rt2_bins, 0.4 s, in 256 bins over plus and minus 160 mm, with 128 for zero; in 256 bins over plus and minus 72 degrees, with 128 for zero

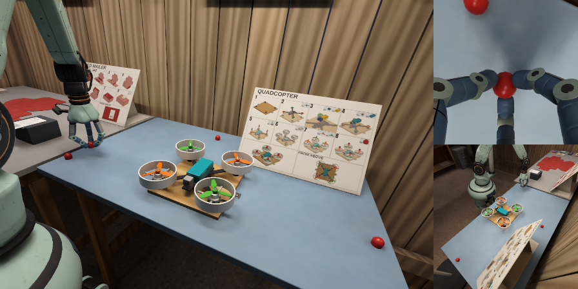R 320 243 56, 1 1 -100, 99 -17 1, 18, tips 0 -18 146, 14 8 146, -16 9 146. Base. Camera -109 -419 406, 83 33 -45, 40 -92 7

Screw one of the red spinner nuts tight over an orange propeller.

0 122 79 158 128 129 183 250 128 132 126 123 126 125 133 126 126 128 128 128
